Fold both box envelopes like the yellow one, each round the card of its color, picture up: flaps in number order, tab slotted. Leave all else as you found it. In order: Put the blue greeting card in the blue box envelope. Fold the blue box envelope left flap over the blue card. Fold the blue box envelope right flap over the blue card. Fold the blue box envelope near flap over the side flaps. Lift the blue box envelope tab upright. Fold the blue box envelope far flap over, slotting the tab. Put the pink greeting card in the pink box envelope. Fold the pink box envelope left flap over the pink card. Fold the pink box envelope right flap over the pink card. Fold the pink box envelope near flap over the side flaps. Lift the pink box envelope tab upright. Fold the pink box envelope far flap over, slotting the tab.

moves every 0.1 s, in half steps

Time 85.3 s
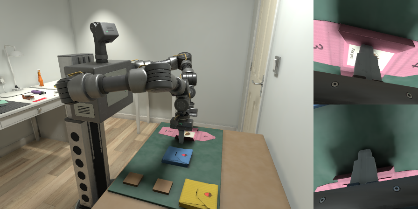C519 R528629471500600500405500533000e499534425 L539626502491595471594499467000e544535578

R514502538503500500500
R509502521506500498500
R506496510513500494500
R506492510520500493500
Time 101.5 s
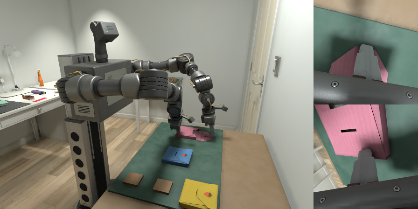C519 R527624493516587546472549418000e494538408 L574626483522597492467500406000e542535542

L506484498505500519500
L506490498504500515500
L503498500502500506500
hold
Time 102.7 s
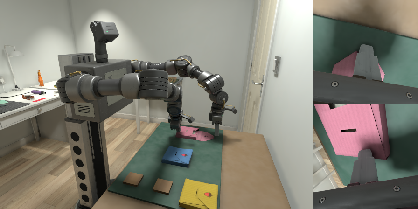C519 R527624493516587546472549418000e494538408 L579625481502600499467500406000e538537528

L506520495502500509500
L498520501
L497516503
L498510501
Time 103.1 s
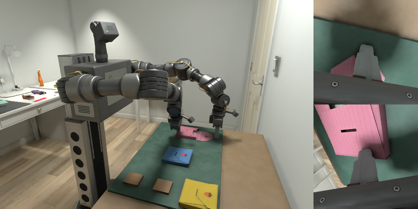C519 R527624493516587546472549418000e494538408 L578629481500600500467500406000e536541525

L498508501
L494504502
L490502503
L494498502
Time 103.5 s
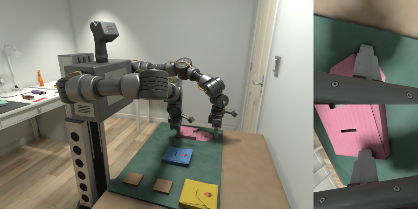C519 R527624493516587546472549418000e494538408 L577629482501600500467500406000e537541527

L498496501
L503496500
L506500498
L506506498501500502500
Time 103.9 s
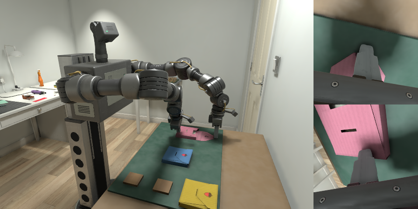C519 R527624493516587546472549418000e494538408 L577628482500600500467500406000e537540526

L501510502
L496508501
L494502502
hold
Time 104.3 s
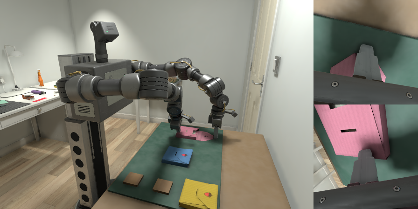C519 R527624493516587546472549418000e494538408 L577629482501600500467500406000e537541526

L496500501
L496498501
L496496501
L497494503
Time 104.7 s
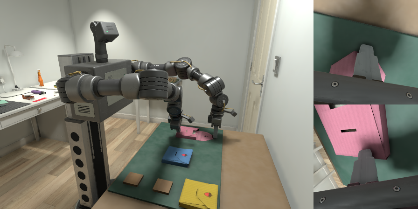C519 R527624493516587546472549418000e494538408 L576628482500600500467500406000e537540527

L498492501
L498488501
L498482501
L497478503
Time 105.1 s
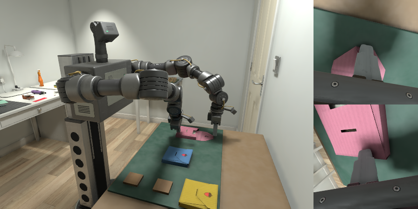C519 R527624493516587546472549418000e494538408 L575625482500600500467500406000e538538528

L493476504
L488474505
L482470507
L474470509
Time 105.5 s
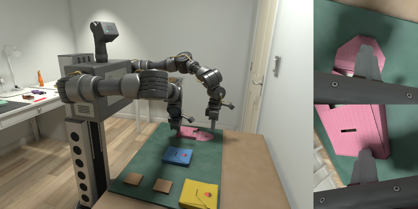C519 R527624493516587546472549418000e494538408 L572618484500600500467500406000e539533532

L468474511500500503500
L465482514502500506500
L465490514505500512500e497480505
L465498511505500519500e491482489
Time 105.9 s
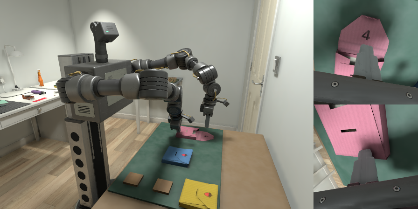C519 R527624493516587546472549418000e494538408 L564615487494600502467500406000e539527537

L469510510508500522500
L488530505507500520500
L503550500506500516500
L507558496
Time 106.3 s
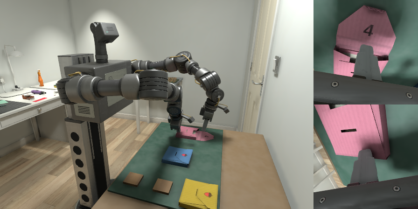C519 R527624493516587546472549418000e494538408 L561622487481598507467500406000e538532530

L506550498
L503534500
L498516501
L494502502
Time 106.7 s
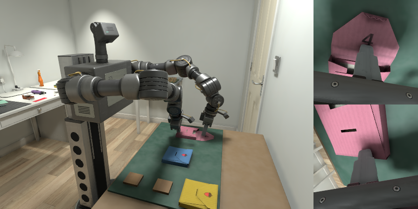C519 R527624493516587546472549418000e494538408 L561628487481598507467500406000e538537529

L493492504
L488482505
L485476507499500498500
L482476507498500491500
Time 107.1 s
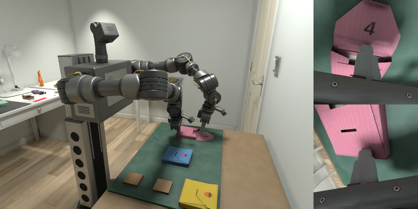C519 R527624493517587546472549418000e494538408 L558624489483598506467500406000e539534533

L485480507494500484500
L487490506492500478500
L490502503491500476500
L493508501492500478500
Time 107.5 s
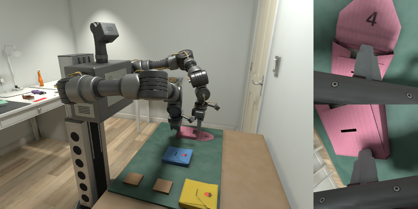C519 R527624493517587546472549418000e494538408 L555622490500600500467500406000e542530544

L497510500493500482500
L500508500
hold
hold
L500502500
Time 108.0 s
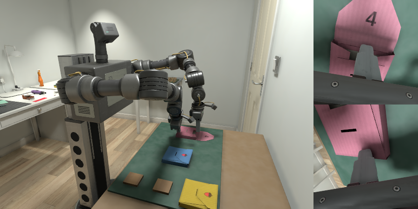C519 R527624493517587546472549418000e494538408 L554623490506600498467500406000e542530547

L498504501
L497504503
hold
L500504500
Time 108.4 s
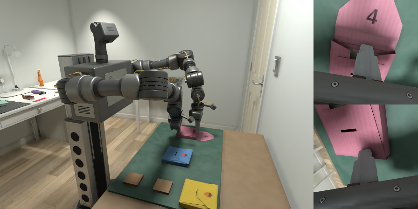C519 R527624493517587546472549418000e494538408 L553623490505600498467500406000e542530547

hold
L502504499
L503504500
L503504500
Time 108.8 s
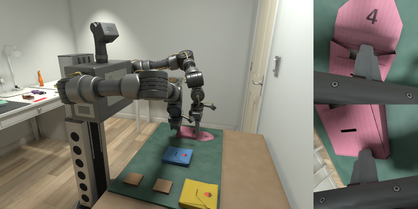C519 R527624493517587546472549418000e494538408 L553624490505600498467500406000e542530547

hold
hold
L502504499
hold
L503504500
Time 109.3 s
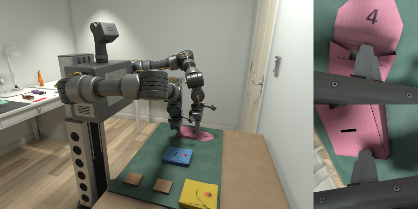C519 R527624493517587546472549418000e494538408 L553624490505600498467500406000e542531547

L503504500
hold
L500504500
hold
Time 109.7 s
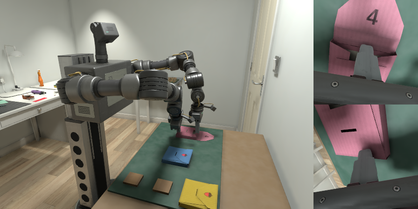C519 R527624493517587546472549418000e494538408 L553625490505600498467500406000e543531547

hold
L518484493
L538470486
L560472478501500502500
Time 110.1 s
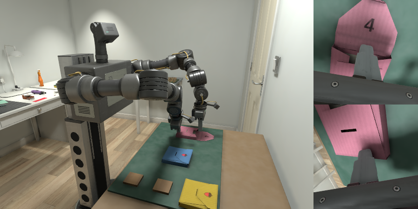C519 R527624493517587546472549418000e494538408 L559621488505600498467500406000e542529545

L579482473503500503500
L587502470
L582520471500500503500
L562528477
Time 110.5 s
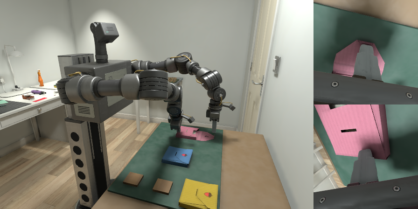C519 R527624493517587546472549418000e494538408 L576622482502600499467500406000e538533532

L537530488
L517522496
hold
hold
hold
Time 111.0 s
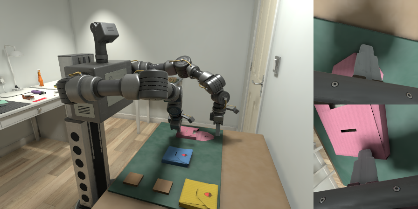C519 R527624493517587546472549418000e494538408 L579625481503600499467500406000e537538526

L502512499503500503500
L500522500502500506500
L497522500
L497516503
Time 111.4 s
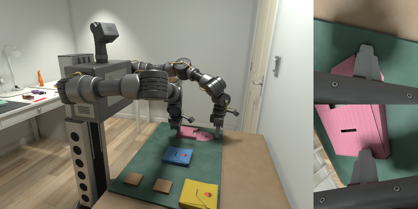C519 R527624493517587546472549418000e494538408 L579628481500600500467500406000e536541524

L497512503
L498510501
L500506500
L500506500501500502500
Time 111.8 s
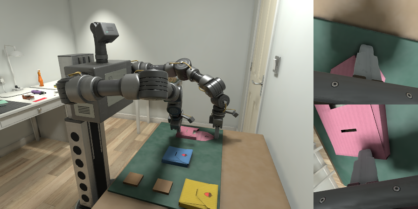C519 R527624493517587546472549418000e494538408 L578629481501600500467500406000e537541525

hold
hold
L494506502
L490504503
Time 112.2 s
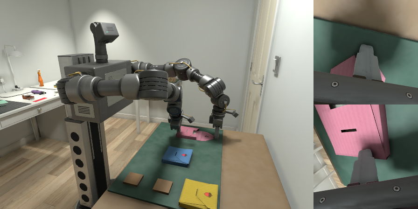C519 R527624493517587546472549418000e494538408 L578629482500600500467500406000e537541525

L490500503
L496496501
L500496500
L505498496
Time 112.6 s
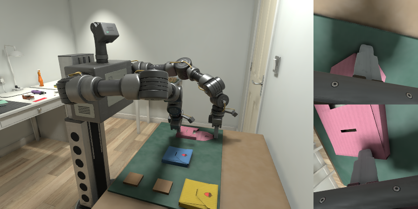C519 R527624493516587546472549418000e494538408 L577629482500600500467500406000e537540526

L503504497
L502510499
L497508503
L495504504
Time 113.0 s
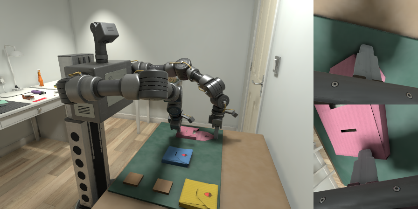C519 R527624493517587546472549418000e494538408 L577629482500600500467500406000e537541525

L494502502
L494502502
L494498502
L494496502
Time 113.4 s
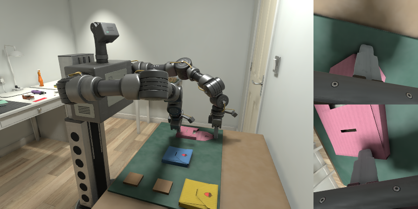C519 R527624493516587546472549418000e494538408 L577629482501600500467500406000e537540527

L494494502
L494492502
L494488502
L494484502
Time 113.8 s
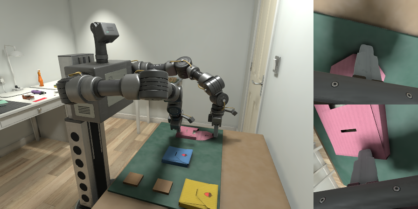C519 R527624493516587546472549418000e494538408 L577627482501600500467500406000e537539527

L493480504
L490478503
L493486504
hold
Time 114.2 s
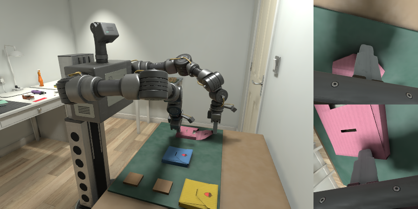C519 R527624493516587546472549418000e494538408 L575622482501600500467500406000e538535529

hold
hold
hold
hold
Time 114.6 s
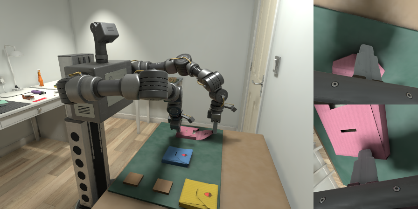C519 R527624493516587546472549418000e494538408 L575622482500600500467500406000e538535529

hold
L488490505
L478478508
L468474511
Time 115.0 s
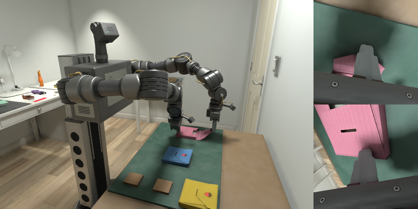C519 R527624493516587546472549418000e494538408 L573620483500600500467500406000e538533531

L465474514e505466535
L462480514502500506500
L463486512505500512500
L463496512505500519500
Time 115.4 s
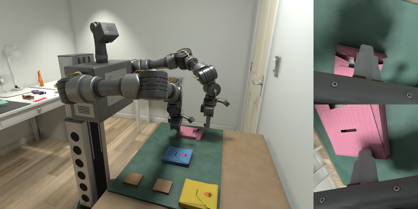C519 R527624493516587546472549418000e494538408 L565615486497600502467500406000e539527536

L468506511507500520500e496500485
L484528506507500520500e492512468
L500546500506500516500
L509556498503500510500
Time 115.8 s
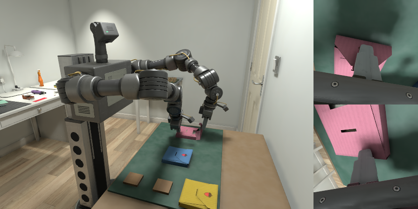C519 R527624493516587546472549418000e494538408 L561620487483598506467500406000e538530531

L507554499
L503538500
L498520501
L494504502
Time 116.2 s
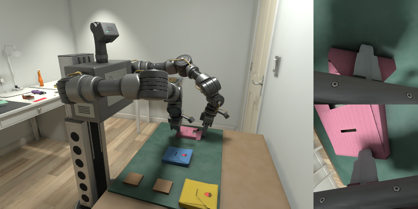C519 R527624493516587546472549418000e494538408 L561628487481598506467500406000e538537529

L490494503
L484484506
L481476508500500500500
L479474509499500493500
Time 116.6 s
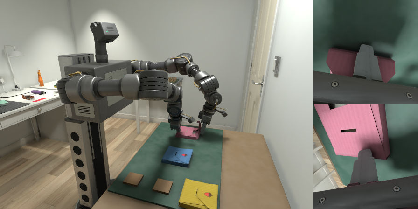C519 R527624493516587546472549418000e494538408 L558625488482598506467500406000e539534532

L482476507494500484500
L484488506493500480500
L488500505492500478500
L491508502491500479500
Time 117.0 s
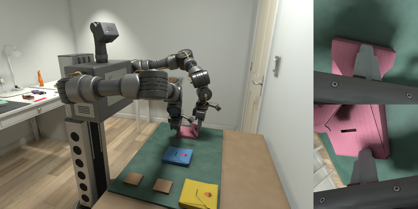C519 R527624493516587546472549418000e494538408 L555622490497600502467501406000e541529543

L496510501492500481500
L500508500
L502506499
L502504499500500500500
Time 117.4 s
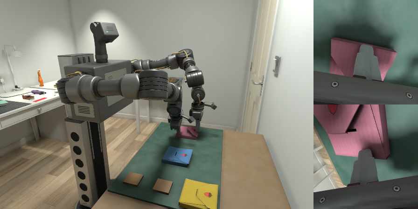C519 R527624493516587546472549418000e494538408 L554623490506600498467500406000e542529546

hold
hold
L503506500
hold
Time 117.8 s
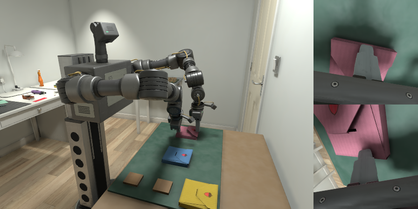C519 R527624493516587546472549418000e494538408 L554623490506600498467500406000e542529546

L503506500
L503506500
L503506500
L503506500
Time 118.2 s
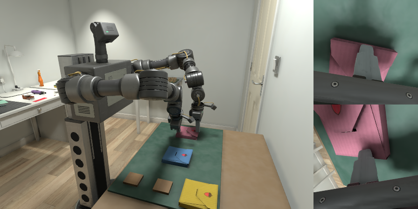C519 R527624493516587546472549418000e494538408 L554623490506600498467500406000e542529546

hold
hold
hold
hold
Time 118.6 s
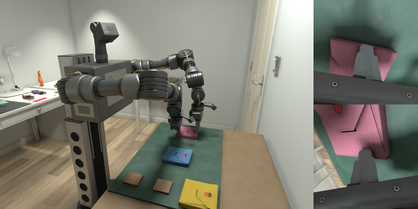C519 R527624493517587546472549418000e494538408 L554624490506600498467500406000e542529546

L500504500
L498504501
hold
L500504500
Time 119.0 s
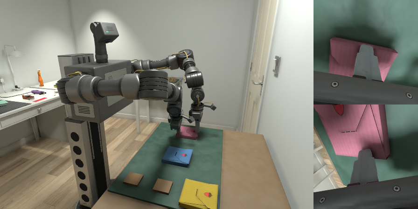C519 R527624493516587546472549418000e494538408 L553624490506600498467500406000e542529546

hold
L500506500
hold
L500508500
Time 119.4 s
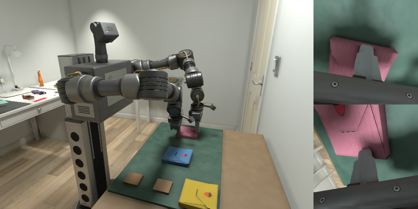C519 R527624493517587546472549418000e494538408 L553624490506600498467500406000e542530546

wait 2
R499506498 L501498502
R499496498 L501488502
R500480500 L502472499
R498462494498500501540 L497458503500500500540
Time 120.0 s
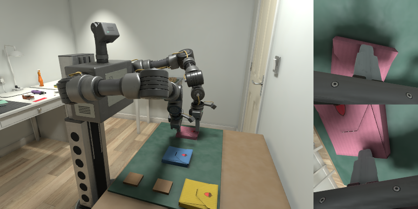C519 R527622493516588546471548417000e494536408 L554621490505600498467500406000e542528547

R481448464494500502540 L487444529500500500540e493454529
R462444430488500505540 L478436555501500502540
R454442413485500504540e455428449 L472434573500500503540
R452444405484500506540e447428445 L469438581500500503540
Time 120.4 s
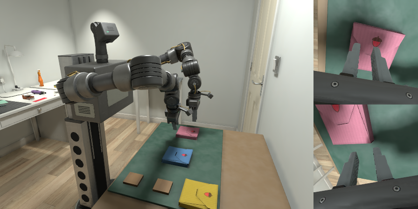C519 R521610480514591539470542414034e487524400 L550608500505600498467500406028e540517559

R448452397482500507540e441438442 L465446589503502503540
R444458393482500507540e437444443 L463452596504502505540e477456592
R443468391482500507540e434452446 L463460596501500504540e467454592
R443474388481500508533e432460447 L461464600501500504539e466464596
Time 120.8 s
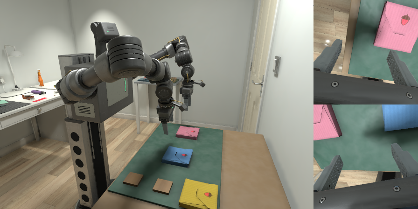C519 R509601457510596527468529410091e473512387 L542597520503600499466500406086e535507579

R443474388481500508500e429466450 L461466600e464478598
R444474386481500508500e426468452 L464468598503500503500
R442476387482500507500e424472456 L469476575504500505500
R441476385482500507500e421474459 L478484549
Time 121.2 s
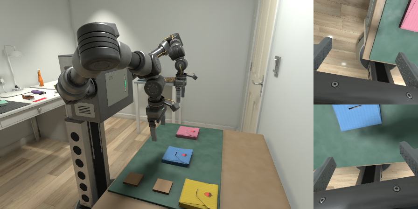C519 R497595433506599515467516407110e457505376 L534590540501600500466500406110e528504599

R444476386481500508500 L491492520
R447478390481500508500 L499498506
R458482415485500507500
R471488443490502503500
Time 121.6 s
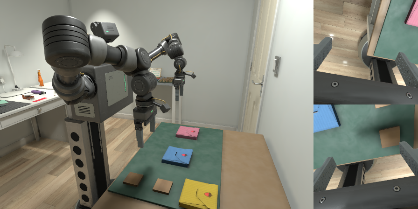C519 R486590410501600503466503406110e442502369 L533589543500600500466500406110e526504602

R485494473494500502500
R495498491
hold
hold
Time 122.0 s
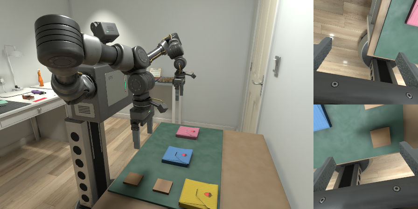C519 R484590407500600500466500406110e440502368 L533589543500600500466500406110e526504602

hold
hold
R497498500 L498498501
L497498503
L497498500
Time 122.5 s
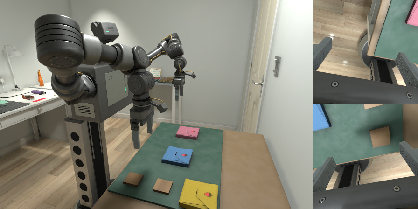C519 R484589407500600500466500406110e439502368 L533589543500600501466500406110e526503602

hold
hold
hold
hold
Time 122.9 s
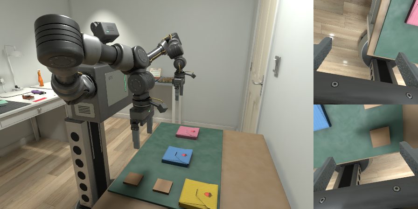C519 R484589407500600500466500406110e439502368 L533589543500600501466500406110e526503602

hold
hold
hold
hold
